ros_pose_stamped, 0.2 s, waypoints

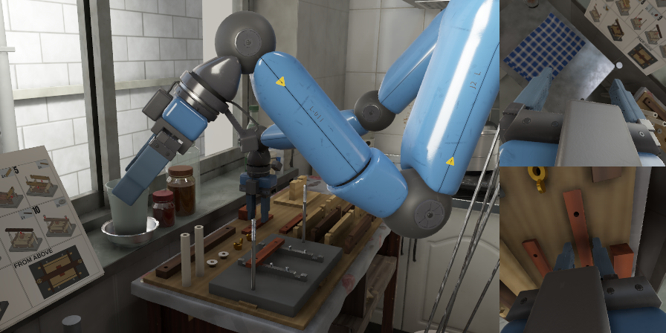R 601 -209 41, 0 0 -100, 100 -5 0, 32. L 475 465 335, 55 34 -76, 53 -85 0, 94. Base. Camera 97 915 496, 41 -88 -24, -90 -43 1
right_pose: {position: {x: 0.6015, y: -0.2088, z: 0.0406}, orientation: {x: -0.726, y: -0.688, z: 0.003, w: 0.000}}
right_gripper: {position: 0.0319}
left_pose: {position: {x: 0.4751, y: 0.4650, z: 0.3348}, orientation: {x: -0.903, y: -0.256, z: -0.331, w: 0.094}}
left_gripper: {position: 0.0940}
base: {forward: 0.0000, left: 0.0000, turn_left: 0.000}

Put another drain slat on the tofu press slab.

right_pose: {position: {x: 0.6011, y: -0.2089, z: 0.0306}, orientation: {x: -0.726, y: -0.688, z: 0.002, w: 0.000}}
left_pose: {position: {x: 0.4753, y: 0.4649, z: 0.3348}, orientation: {x: -0.903, y: -0.256, z: -0.330, w: 0.094}}
base: {forward: 0.0001, left: 0.0001, turn_left: 0.000}
